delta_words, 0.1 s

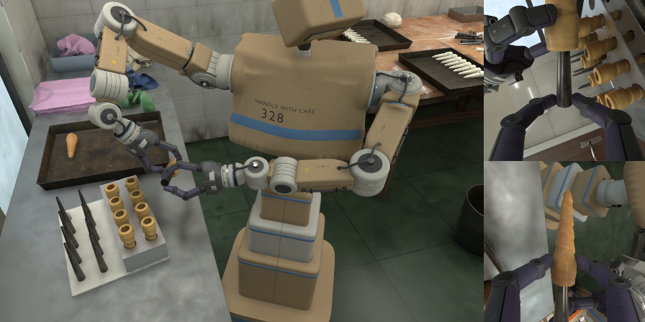R -197 670 794, 59 80 11, 79 -60 15, 24, tips 0 -21 146, 0 20 146. L -192 648 706, -99 14 1, 13 95 -29, 16, tips 0 16 146, 0 -16 146. Base. Camera 863, 0 63 77, 100 0 0

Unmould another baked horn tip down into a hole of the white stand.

R right 1 down 6 away 18 tipaway 0 close 15t500506498i500492498 L left 2 up 10 near 33 close 15t500493497i500509497 B500500500
